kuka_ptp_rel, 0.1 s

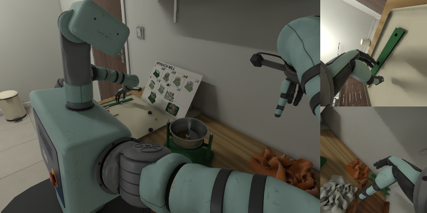R joints 80 99 -32 111 130 -109 74, 442 -346 397, 0 0 -100, 100 0 0, 81, tips 13 -10 103, 18 89 104, 3 89 105. L joints 67 74 -81 66 101 -112 131, 456 585 30, -40 0 -92, 1 -100 0, 38, tips 13 -14 105, 18 -64 105, 3 -65 105. Torso joints 231. Base. Camera -69 -441 629, 57 65 -50, 75 -66 0

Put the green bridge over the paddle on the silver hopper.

L: PTP_REL {A1 -0.87, A2 2.15, A3 0.80, A4 2.49, A5 -1.32, A6 3.06, A7 0.90}
